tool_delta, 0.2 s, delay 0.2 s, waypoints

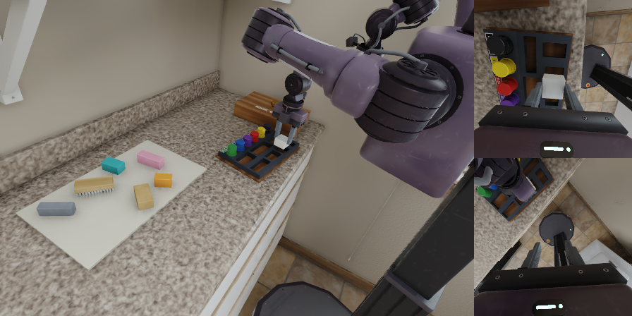R 365 287 725, 0 100 0, 95 0 31, 48. L 236 498 840, 0 100 -1, 78 0 -63, 43. Base. Camera 577, 8 59 81, 99 -13 0

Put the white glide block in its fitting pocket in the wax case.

R500500499499499499500 L512502511501500498490 B500499500
